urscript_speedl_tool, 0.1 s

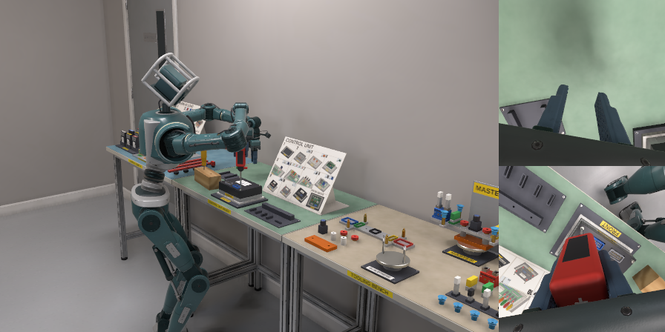R -40 630 2343, -1 100 0, -99 -1 11, 42. L 24 776 2750, 1 100 -1, 22 -1 -98, 35. Base. Camera 880, 0 28 96, 100 0 0

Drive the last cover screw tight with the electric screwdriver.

speedl(in_tool([-0.062, 0.057, -0.043, 0.00, 0.00, 0.00]), a=5) # right
rq_move(181) # right
speedl(in_tool([0.000, 0.000, 0.000, 0.00, 0.00, 0.00]), a=5) # left
rq_move(174) # left
set_base([0.000, 0.000, 0.00])
